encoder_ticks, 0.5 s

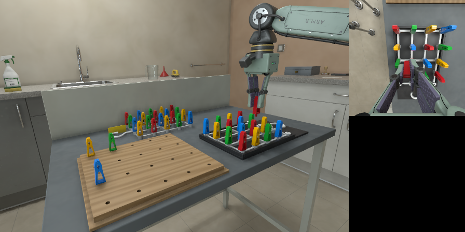R joints 64 106 -73 96 -71 104 -76, 702 -109 151, 0 1 -100, 92 39 0, 12. Torso joints 545. Camera 146 228 281, 96 -11 -27, -13 -99 -4
2776,3258,1221,3143,1242,3235,1188,12,545

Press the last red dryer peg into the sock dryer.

2837,3256,1156,3010,1200,3214,976,6,546
